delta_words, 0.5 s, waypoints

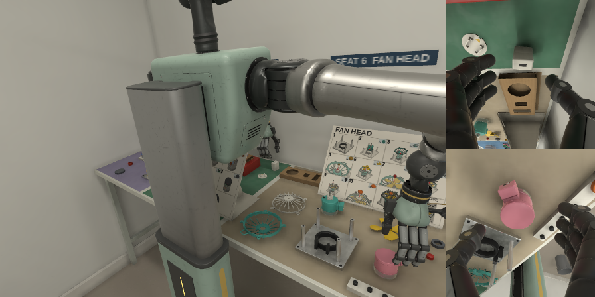R 396 551 570, -17 99 2, -10 1 -100, 94, tips 0 -57 145, 23 54 147, 0 55 147, -23 55 147. L 187 560 1279, 15 97 -19, 76 1 65, 64, tips 0 42 145, 23 -40 147, 0 -40 147, -23 -39 146. Base. Camera 655, -4 37 93, 99 12 0

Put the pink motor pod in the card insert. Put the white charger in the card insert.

R left 5 down 19 away 3 close 13t500507500i500492500m500492500r500491500 L right 4 down 18 near 2 close 10t500496500i500505500m500505500r500505500 B501501500
